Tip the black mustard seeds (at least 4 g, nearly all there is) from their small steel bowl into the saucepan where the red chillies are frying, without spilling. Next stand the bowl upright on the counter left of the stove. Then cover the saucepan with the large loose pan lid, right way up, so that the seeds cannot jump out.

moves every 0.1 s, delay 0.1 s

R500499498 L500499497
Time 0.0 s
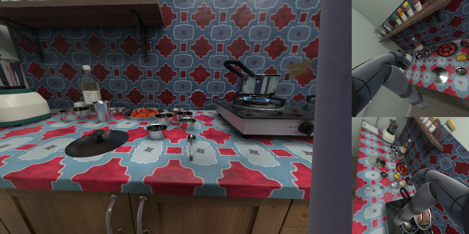C518 R558440319500600499432501573082t517489604i526592607m507592607e626445283 L462411291499600500568500427083t517511604i526408607m507408607e464417217

L500498497
Re501499502 L501495497e501500503
R500499499e503498503 L501491497e502497503
Re504497503 L500487497e507494503
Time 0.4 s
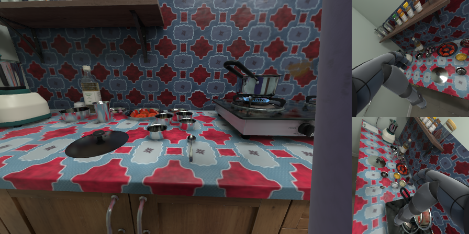C517 R557441322500600499432501573082t517489604i526592607m507592607e625447286 L461411294499600500568500427083t517511604i526408607m507408607e464418221

Re504497504 L501486497e514492502
R500500499e505496504 L503484497500501500500e516487499
Re505496504 L501481495501500501500e512483496
R500499498e505495504 L502475492502499501500e510480494
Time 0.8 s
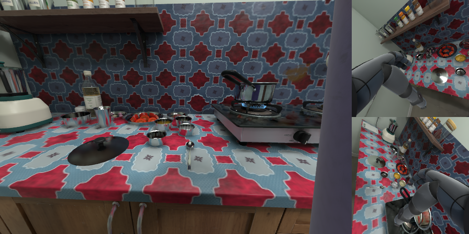C517 R557449321500600499433501574082t517489604i526592607m507592607e627453285 L462413293499600500567501426083t517511604i526408607m507408607e468421221

Re506494502 L505473490502500501500e506478493
Re506493500 L508473490502500501500e505477493
Re506492498 L506475490501500501500e505480494
R500498499e506491497 L505478491501500501500e506482495
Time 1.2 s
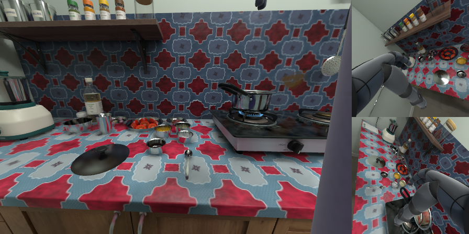C518 R552459328500600499431501573082t517489604i526592607m507592607e626459294 L460410296497600503568504427083t517511604i526408607m507408607e469419223

Re505491496 L505482492501500501500e505485496
Re504493496 L504485493e504489497
R500498498 L503489494e502493498
Le501497499
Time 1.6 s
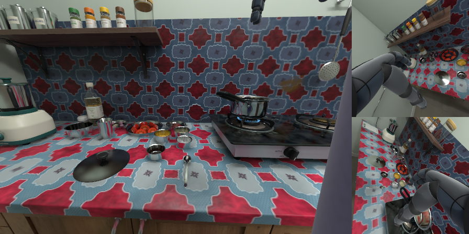C517 R556459326500600499432501573082t517489604i526592607m507592607e632457290 L466404292496600503568505427083t517511604i526408607m507408607e473415220

L500498497
L499498497501500501500
hold
hold
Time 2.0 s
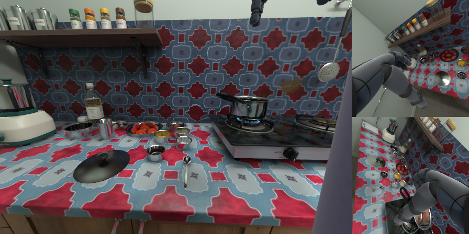C517 R556460326500600499432501573082t517489604i526592607m507592607e632457289 L465404292495600504568506427083t517511604i526408607m507408607e474415220

R497500499
R494503501501499500500 Le501501501
R488508502501498499500 L500500497
R483513504502497498500
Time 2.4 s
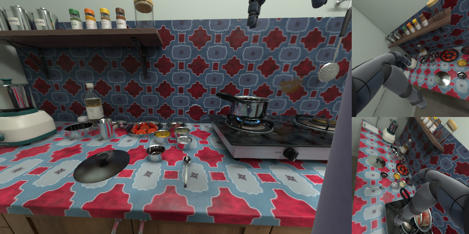C517 R554461326500600500431500573082t517489604i526592607m507592607e631457290 L465404292495600504568506427083t517511604i526408607m507408607e473414219

R476518507503495498500
R471522509503494498500
R466525511503494497500
R464528512504494497500
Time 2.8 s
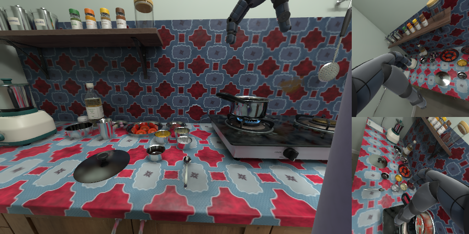C517 R544470330504600503426500568082t517489604i526592607m507592607e627459299 L466404292495600504568506427083t517511604i526408607m507408607e472414219

R463530512504493497500e459545548
R463530510505493497500e457543539 Le506503504
R463531509506494496500e462534528
R466532508507494495500 Le504503503
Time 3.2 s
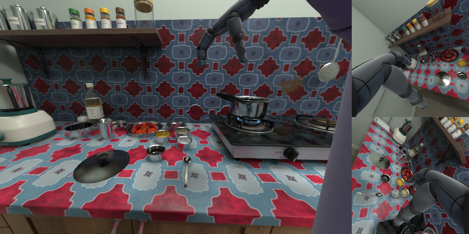C517 R528484336508599510420500560082t517489604i526592607m507592607e611475317 L466404292496600504568506427083t517511604i526408607m507408607e473414219

R466534506508494495500
R467536505508495495500
R468537504509496495500
R469538503510496495500
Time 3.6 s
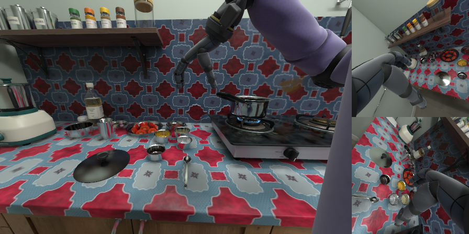C517 R513500339514597522416501554082t517489604i526592607m507592607e596487325 L466404292495600504568506427083t517511604i526408607m507408607e474414219

R469539502510495495500
R470539502510495494500
R470539502511496495500
R469539502511496495500
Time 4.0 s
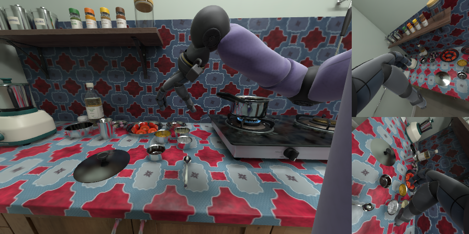C517 R500517341520591537412501548082t517489604i526592607m507592607e584498326 L466404292495600504568506427083t517511604i526408607m507408607e474414219

R469539503511496495500
R470538503510496495500
R472536502510496496500
R475532502509496497500
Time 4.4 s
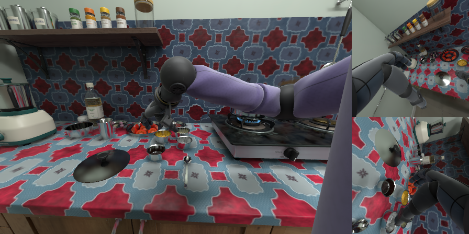C517 R487534343525582551409500543082t517489604i526592607m507592607e572508325 L466404292495600504568506427083t517511604i526408607m507408607e474414219

R480526501507497497500
R484520501506498498500
R488514500504498499500
R493508499503498499500
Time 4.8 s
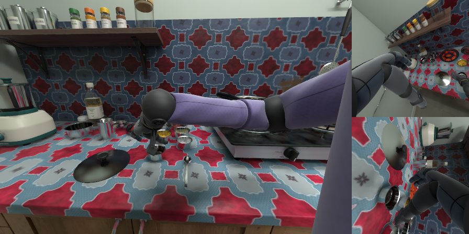C517 R479545344525576560408500539082t517489604i526592607m507592607e564514322 L466404292495600504568506427083t517511604i526408607m507408607e474414219

R497502499
hold
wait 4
R500497498
hold
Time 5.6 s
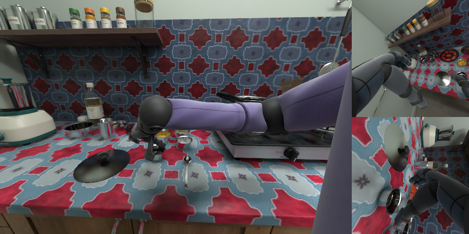C517 R477547344525574562407500537082t517489604i526592607m507592607e563515321 L466404292495600504568506427083t517511604i526408607m507408607e474414219

hold
hold
R502502500
R503507502
R505515504
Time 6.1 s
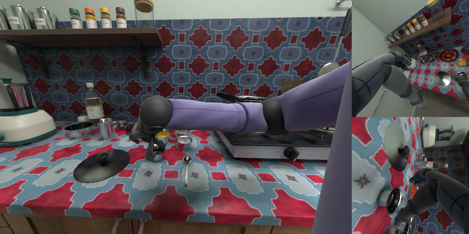C517 R478547345525574562407500538082t517489604i526592607m507592607e563515321 L466404292495600504568506427083t517511604i526408607m507408607e474414219

R506521506
R507523507
R506521507
R505517505
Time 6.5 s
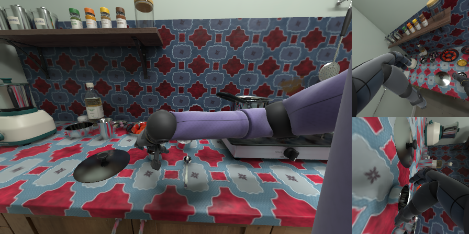C517 R481558348525574562407500538082t517489604i526592607m507592607e566518319 L466404292495600504568506427083t517511604i526408607m507408607e474414219

R503512503
R502507502
R500503501
R500501500
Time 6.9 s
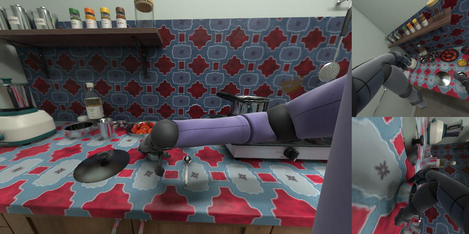C517 R482562349525574562407500537082t517489604i526592607m507592607e567519318 L466404292495600504568506427083t517511604i526408607m507408607e474414219

hold
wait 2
Rt500504501i500495500m500495500
hold
Ri500495500m500495500
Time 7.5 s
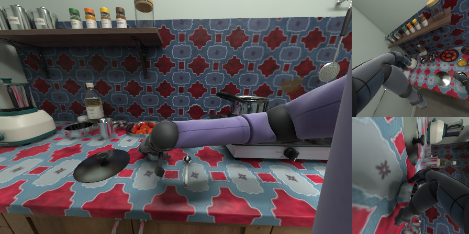C517 R482563350525574562407500537082t517490604i526591607m507591607e567519318 L466404292495600504568506427083t517511604i526408607m507408607e474414219

Rt500507501i500495500m500495500
Ri500495500m500495500
Rt500505500i500495500m500495500
Rt500504500i500495500m500495500
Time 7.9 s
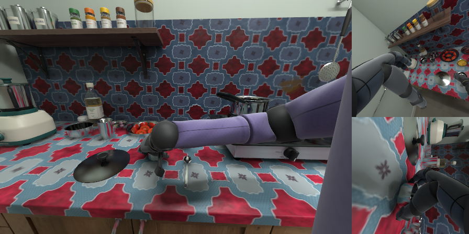C517 R481563350525574562407500537071t517497606i526584607m507584607e567519318 L466404292495600504568506427083t517511604i526408607m507408607e474414219

Rt500503500i500495500m500495500
Rt500504500i500495500m500495500
Rt500499500i500495500m500501500
Ri500495500
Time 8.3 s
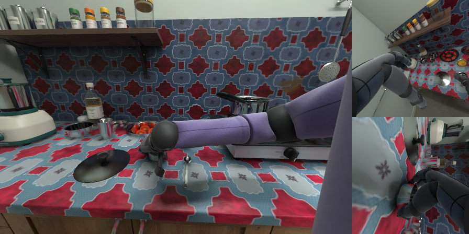C517 R481563350525574562407500537062t517501606i526579607m507579607e567519318 L466404292495600504568506427083t517511604i526408607m507408607e474414219

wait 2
Ri500495500
hold
Ri500499500m500499500
Rt500508501i500495500m500497500
Rt500515501i500490499m500495500
Rt500520500i500486498m500493499
Ri500487499m500493500
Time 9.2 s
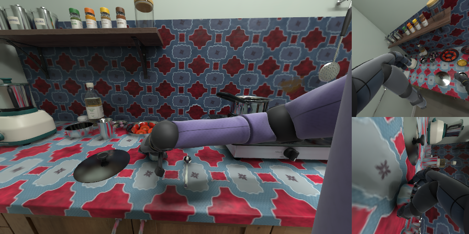C517 R482563350525574562407500537059t518502606i526577606m507577606e567519318 L466404292495600504568506427083t517511604i526408607m507408607e474414219

R500496499t500518499i500486498m500492499
R500493499
R501487499500501500500t499517500
R502480500
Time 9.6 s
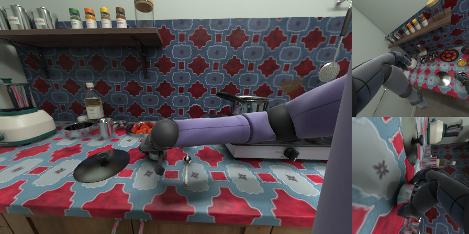C517 R482561350525574562407500538058t518503606i526576606m507576606e567519318 L466404292495600504568506427083t517511604i526408607m507408607e474414219

R505473503500502500500
R510466506500504500500e505485509
R514461510500506500500e507481510
R518458515500507500500 Le502502503
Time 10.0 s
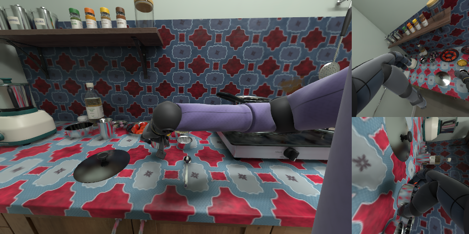C517 R486547353528574560410500543057t518503606i526576606m507576606e570513322 L466404292495600504568506427083t517511604i526408607m507408607e472413218

R521457518500509500500
R524456519500510500500
R524456520500510500500t498518500
R524456520500510500500
